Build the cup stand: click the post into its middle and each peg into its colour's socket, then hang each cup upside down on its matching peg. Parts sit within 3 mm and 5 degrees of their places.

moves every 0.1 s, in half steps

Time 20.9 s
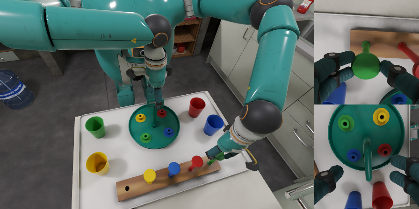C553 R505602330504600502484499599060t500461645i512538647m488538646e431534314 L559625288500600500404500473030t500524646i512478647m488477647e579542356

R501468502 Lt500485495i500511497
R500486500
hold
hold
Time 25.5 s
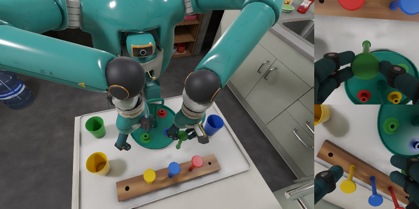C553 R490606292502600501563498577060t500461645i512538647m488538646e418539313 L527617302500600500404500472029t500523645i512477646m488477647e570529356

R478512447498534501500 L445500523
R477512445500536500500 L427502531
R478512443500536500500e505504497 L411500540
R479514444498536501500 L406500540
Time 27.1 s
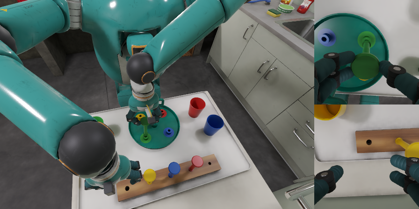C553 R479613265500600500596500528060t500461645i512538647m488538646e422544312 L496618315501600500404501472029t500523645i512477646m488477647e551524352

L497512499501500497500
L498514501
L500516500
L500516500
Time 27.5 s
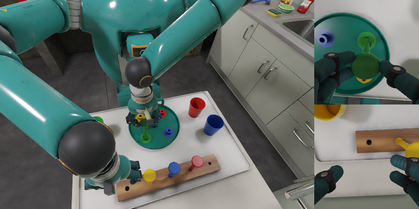C553 R479613265500600500596500528060t500461645i512538647m488538646e422544312 L496621315502600501404502472029t500523645i512477646m488477647e549526351

L500516500
L500518500
L502516499
hold
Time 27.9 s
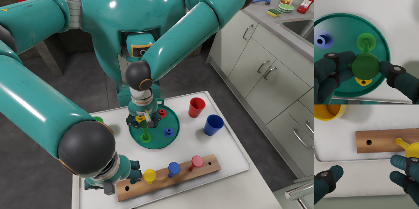C553 R479613265500600500596500528060t500461645i512538647m488538646e422544312 L496623315502600500404502472029t500523645i512478646m488477646e549527350

hold
L501506502
Lt500486496i500512497m500512497
L501504502t500495499i500504499m500504499
L501502502t500501500i500499500m500499500
Lt500502500i500498500m500498500
L500498500t500502500i500498500m500498500
L502488499i500498500
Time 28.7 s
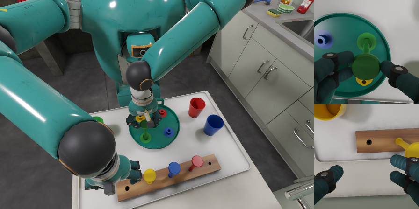C553 R479613265500600500596500528060t500461645i512538647m488538646e422544312 L496623315502600501404502472034t500526645i512475647m488475647e549527350

L502478499m500499500
L502484499
L500494500i500499500m500499500
Lt500501500
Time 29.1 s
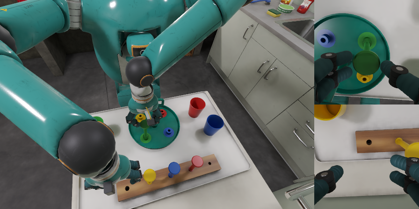C553 R479613265500600500596500528060t500461645i512538647m488538646e422544312 L496620315502600501404502472036t500527645i512474647m488474647e550526351

hold
Lt500496500i500504500m500505500
L500500500501500502500i500505500
L500502500503500501500i500505500m500505500
Lt500495500i500505500m500505500
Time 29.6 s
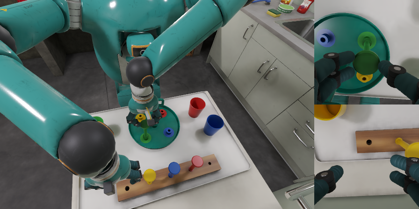C553 R479613265500600500596500528060t500461645i512538647m488538646e422544312 L496620315502600501404502472028t500523645i512478647m488478647e550526351

Lt500498500i500501500m500502500
L500502500t500492498i500506498m500506498
L500504500t500491497i500507498m500507498
L501510502t500495499i500504499m500505499
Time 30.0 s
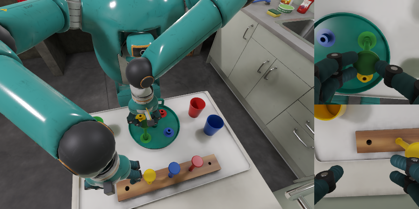C553 R479613265500600500596500528060t500461645i512538647m488538646e422544312 L496620315502600502404502472019t500518644i512482646m488481646e550526351

L503518501t500497499m500504499
L507524503t500496499i500504499m500505499
L508530504t500495499
L508534504i500505499m500506498
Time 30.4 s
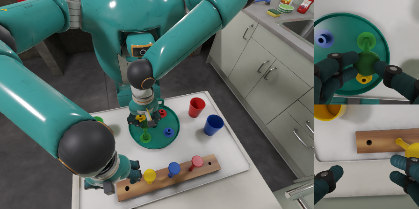C553 R479613265500600500596500528060t500461645i512538647m488538646e422544312 L496622315501600501404501472019t500517643i512481646m488481647e550527350

L508534504t500494499m500508498
Lt500493499i500507498
hold
hold
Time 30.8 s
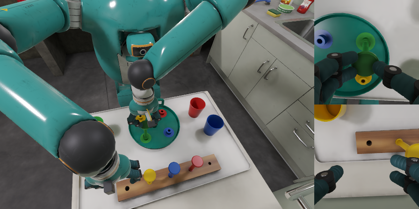C553 R479613265500600500596500528060t500461645i512538647m488538646e422544312 L496622315500600500404500472019t500516643i512481646m488480646e551528350

hold
L504518502t500495499i500506498m500507498
R503498498 L500504500502502496500t500498500i500502500m500502500
R516500501 L499502498502502496500t500501500i500499500m500499500
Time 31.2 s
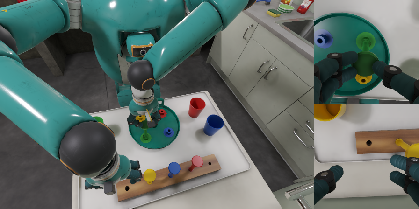C553 R479613265500600500596500528060t500461645i512538647m488538646e422545311 L496622315500600501404500472019t500516643i512481647m488480647e551528350

R532502507 L500500500t500502500i500498500m500498500
R543508514 L501486502t500504500i500496500m500497500
R548512513 L502472499t500505500i500495500m500495500
R541510511 L507468495t500514502i500487500m500488500
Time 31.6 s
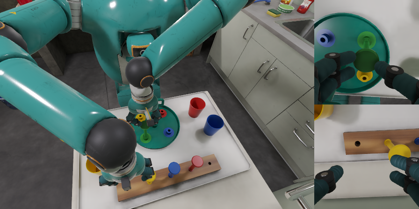C553 R488614267500600500596500528060t500461645i512538647m488538646e428546311 L496619315501600502404502473025t500520643i512478647m488477647e550526351

R531510510 L514474493t500518502i500485500m500485500
R537512511 L530484484t500516502i500487500
R547512512e543504502 L548492474
R544512511 L566498465
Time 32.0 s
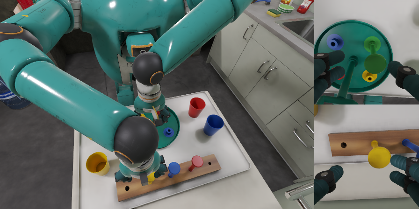C553 R497617270500600500596500528060t500461645i512538647m488538646e436547311 L502615311502600502404502473056t500537645i512463647m488463647e555525352

R533508509 L580500457498500501500t500502500e543508507
R516506506 L580502457
L570500461
L553500471500500500500
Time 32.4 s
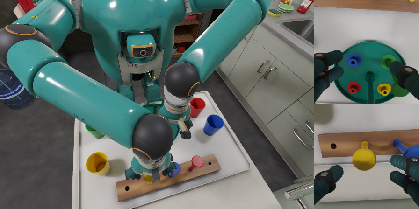C553 R501618271500600500596500528060t500461645i512538647m488538646e439548312 L519614302501600501404501473059t500539645i512462647m488462647e565527354

L537500480
L539500478
L548500474
L564500466
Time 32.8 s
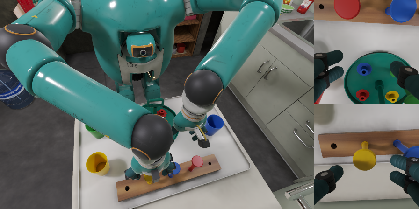C553 R501618271500600500596500528060t500461645i512538647m488538646e439548312 L529614297501600501404501473059t500539645i512462647m488462647e569530354

L578498458498500501500
L580500457
L575500461
L555500470
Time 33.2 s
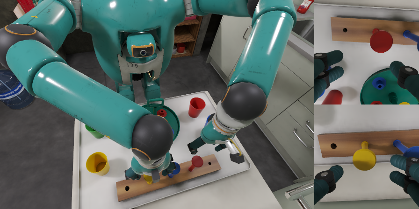C553 R501618271500600500596500528060t500461645i512538647m488538646e439548312 L546614288500600501404500473059t500539645i512462647m488462647e574535355

L535500481
L515500490
L503500498500500500500
hold
hold
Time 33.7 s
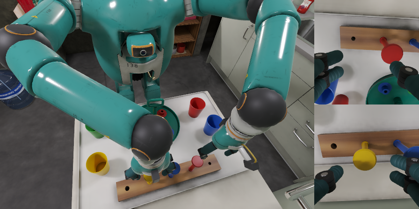C553 R501618271500600500596500528060t500461645i512538647m488538646e439548312 L551613286500600500404500473059t500539645i512462647m488462647e574537354

R500510500t500504500i500496500m500496500
R497520499t500505500i500495500m500495500
R496528501499500503500t500505500i500495500
R496530501t500505500i500495500m500495500
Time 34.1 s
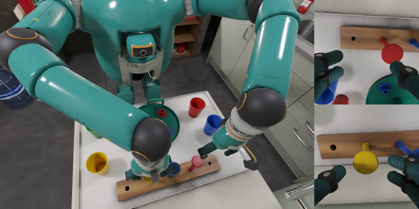C553 R500621271499600500596501528052t500465645i512534647m488534646e439550311 L551614286500600500404500473059t500539645i512462647m488462647e574537354

R497528499t500505500i500495500m500495500
R497520499t500505500i500495500
R500510500t500505500i500495500m500495500
Rt500505500i500495500m500495500
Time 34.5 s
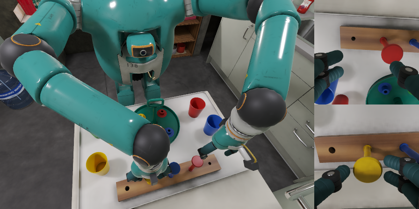C553 R500626271499600500596501528041t500471645i512529647m488529646e439552311 L551613286500600500404500473059t500539645i512462647m488462647e574537354

Rt500505500i500495500
Rt500505500i500495500m500495500
Rt500505500i500495500m500496500
Rt500500499i500498500m500495500
Rt500507498i500495499m500496499
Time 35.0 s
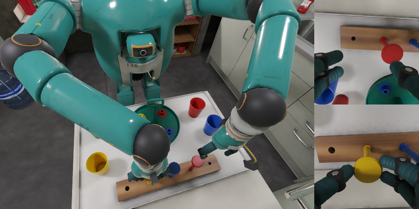C553 R500626271499600500596501528032t500475646i512524647m488525647e439552311 L551613286500600500404500473059t500539645i512462647m488462647e574537354

Rt500515495i500490497m500491497
R500498500t500521492i500485495m500487495
R500482500m500486496 L494502499
R498468501t500519493i500484495m500485496 L488506496
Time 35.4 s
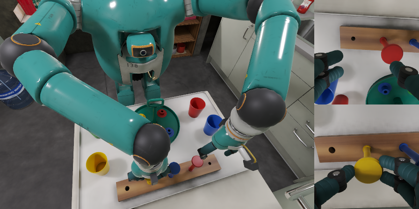C553 R500624271499600500596501528029t500477645i512523647m488524646e439551311 L550614286500600501404500473059t500539645i512462647m488462647e574537354

R496464505 L482508495
R494466512e488474503 L479510495
R488476528e475472503 L482508495
R479486544e458474499 L485506496
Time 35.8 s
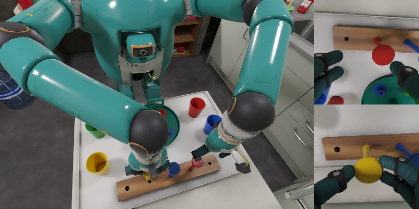C553 R499617274499600499596501528029t500477645i512523647m488524646e436546312 L546615284500600500404500473059t500539645i512462647m488462647e571538353

R469492565e442474501 L486508497
R462490579e436470505 L485506496
R457484585502500499500e432468510 L481504494497500499500
R455492589e436476513 L479510495
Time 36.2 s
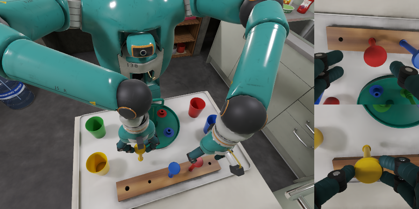C553 R491614291500600499596500528029t500477645i512523647m488524646e422539313 L543617283500600500404500473059t500539645i512462647m488462647e569539351

R454492588e441478514 L483510497
R454490588e444476517 L488504496
R451494592e448482516 L494506499
R456492588e456482518 Le496494501
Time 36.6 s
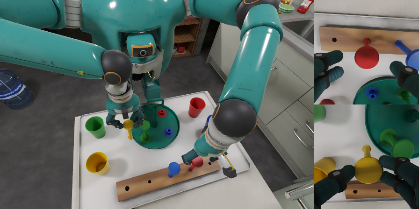C553 R480613310500600499596500528029t500477645i512523647m488524646e409534316 L540619283500600500404500473059t500539645i512462647m488462647e567541350

R469496582e473486514
R486500578e493488507
R505508571
R523512562
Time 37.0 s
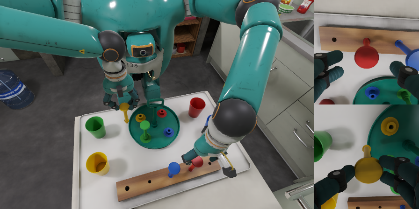C553 R477613328500600499596500528029t500477645i512523647m488524646e406532318 L540619283500600500404500473059t500539645i512462647m488462647e566540350

R541516557
R553518549
R545516534
R531510520
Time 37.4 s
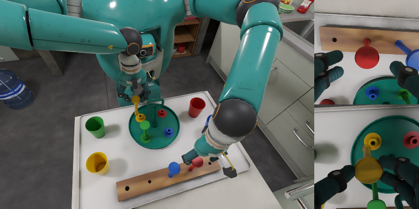C553 R487616338500600500596500528029t500477645i512523647m488524646e420533315 L540619283500600500404500473059t500539645i512462647m488462647e566540350

R516506509
hold
R500500500
hold
R500500500
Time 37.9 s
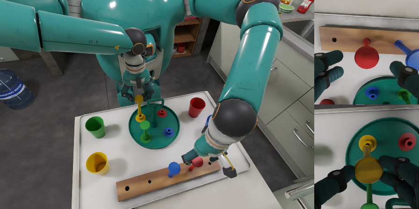C553 R489617340500600500596500528029t500477645i512523647m488524646e423533314 L540618283500600500404500473059t500539645i512462647m488462647e566540350

R500506500501500497500
R498510501501500494500
R498510501
R500508500
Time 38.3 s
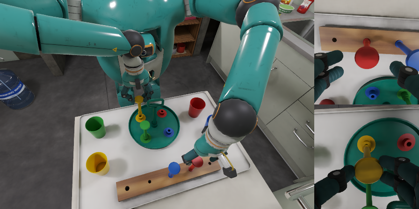C553 R488618340503600501596497528029t500477645i512523647m488524646e422535314 L540619283500600500404500473059t500539645i512462647m488462647e566540350

R500508500e506498501
R500510500
R500510500
R500512500t500518494m500484495
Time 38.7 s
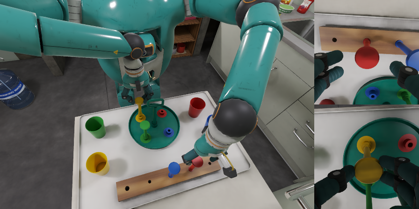C553 R489621340503600501596497528029t500477645i512523647m488524646e422535314 L540619283500600500404500473059t500539645i512462647m488462647e566540350

R500516500
R500518500
R500516500
R500510500
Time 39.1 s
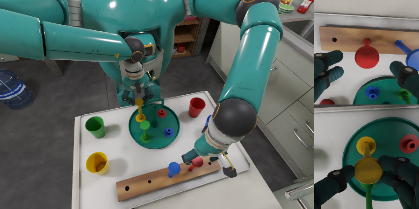C553 R489623340503600500596497528029t500477645i512523646m488524646e423537313 L540619283500600500404500473059t500539645i512462647m488462647e566540350

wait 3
R498504501t500509498i500492498m500492498
R498502501t500501500i500499500m500499500
R500500500t500499500i500501500m500501500
R500498500t500498500i500503500m500503500
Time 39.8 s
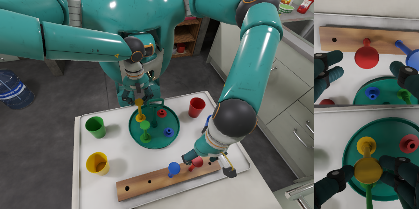C553 R489623340503600501596497528032t500475645i512524647m488525646e423537313 L540619283500600500404500473059t500539645i512462647m488462647e566540350

R503488501
R506480501
R503484501
Rt500499500
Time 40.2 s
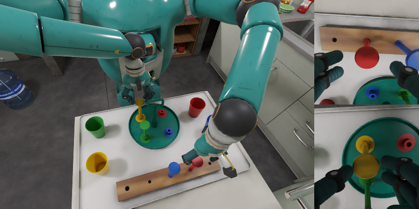C553 R489620340503600501596497528035t500474645i512526647m488527646e423535314 L540618283500600500404500473059t500539645i512462647m488462647e566540350

R500500500t500498500
hold
Rt500504500i500496500m500496500
Ri500495500
Rt500505500i500495500m500496500
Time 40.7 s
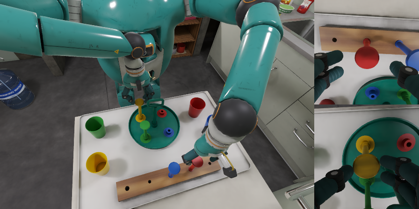C553 R489620340503600501596497528031t500476645i512524647m488524646e423535314 L540618283500600500404500473059t500539645i512462647m488462647e566540350

R500502500t500505500i500495500m500496500
Ri500496500m500496500
R500502500m500496500
R500504500t500502499i500498499m500499499
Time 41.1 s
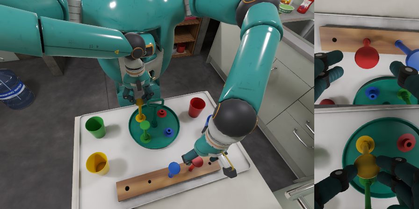C553 R489620340503600501596497528023t500480645i512519647m488520646e423535314 L540618283500600500404500473059t500539645i512462647m488462647e566540350

R500510500t500504498i500496498m500498499
R497518499t500505498 L500500500
R496522501i500495499m500497500
R496524501t500503500m500496499
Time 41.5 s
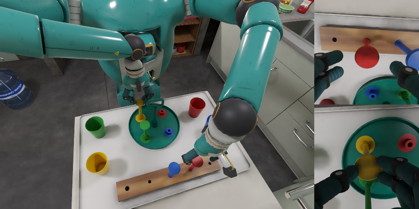C553 R489621340503600500596497528022t500482644i512521646m488521646e423536313 L540618283500600500404500473059t500539645i512462647m488462647e566540350

R496530501t500503500
R496534501m500496499
R496526501
hold
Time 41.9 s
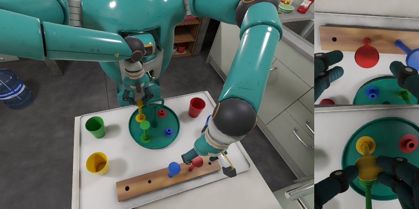C553 R489623340503600500596497528022t500481643i512520646m488521646e423537313 L540619283500600500404500473059t500539645i512462647m488462647e566540350

hold
hold
R497514499t500503500i500496499m500497500 L501504497t500496500i500504500m500504500
R500504500t500501500i500499500m500499500 L499512498t500495500i500505500m500505500
